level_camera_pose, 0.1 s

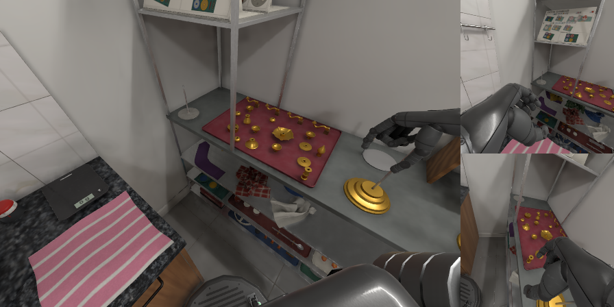R 343 276 266, -24 97 -8, -31 0 95, 40, tips 15 9 125, 15 84 126, 6 44 74, -10 40 66, -22 39 59. L -396 202 110, 64 71 29, 21 20 -96, 40, tips 15 -20 124, 21 -74 125, 4 -74 125, -12 -75 122, -27 -77 109. Base. Head -18 45. Camera 567, 0 72 70, 100 -1 0
R586569316476597492469500595040t500500500i500500500m500500500r500500500l500500500 L401550277564571529521520404040t500500500i500500500m500500500r500500500l500500500 B500500500 E500500

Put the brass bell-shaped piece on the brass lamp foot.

R586569316475597492469500595040r500501500 Ll500499500 B497502567
